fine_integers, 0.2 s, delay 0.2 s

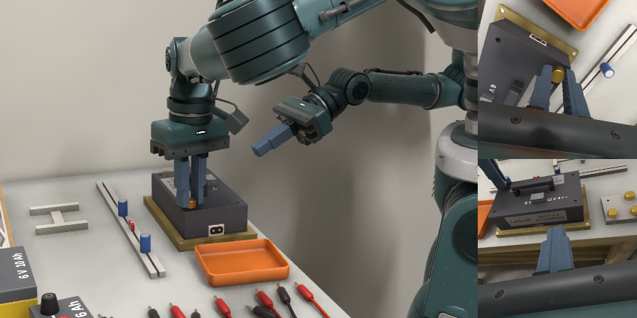R 362 29 99, 56 68 -47, 78 -63 1, 0. L 392 248 77, 1 0 -100, 47 88 0, 15. Base. Camera -40 1138 451, 35 -89 -30, -93 -38 3
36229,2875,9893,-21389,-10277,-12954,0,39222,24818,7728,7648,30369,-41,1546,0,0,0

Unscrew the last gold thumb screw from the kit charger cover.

36227,2889,9904,-21391,-10279,-12954,28,39136,24867,7625,-5991,30756,-128,854,-2,-1,0
